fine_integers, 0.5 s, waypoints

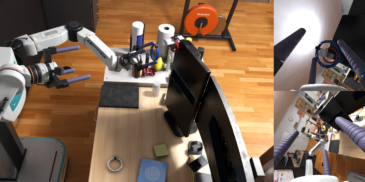R 538 -210 748, 76 60 -23, 59 -80 -12, 116. L 835 113 567, 77 -25 59, 47 -41 -78, 103. Camera 728 -963 1426, 3 68 -73, 100 1 5
53802,-21042,74753,-20718,-5812,-15682,11600,83546,11335,56719,-7663,8204,-19430,10287

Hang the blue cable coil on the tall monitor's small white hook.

53795,-21059,74725,-20715,-5822,-15688,11600,85896,13493,60901,-6166,7330,-19237,8800
